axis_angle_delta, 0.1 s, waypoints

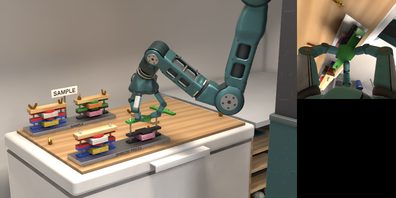R 380 171 100, 0 0 -100, -100 10 0, 42, tips 0 -32 137, 24 14 136, -24 14 136. Base. Camera -779 1239 618, 70 -66 -27, -69 -73 -1

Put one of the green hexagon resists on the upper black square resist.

position: 0.0 0.0 -3.4; gripper: 2.7; thumb: 0.0 1.3 -0.7; index: -0.5 -1.0 -0.4; middle: 0.5 -1.0 -0.5
base: 0.1 0.0 0.0
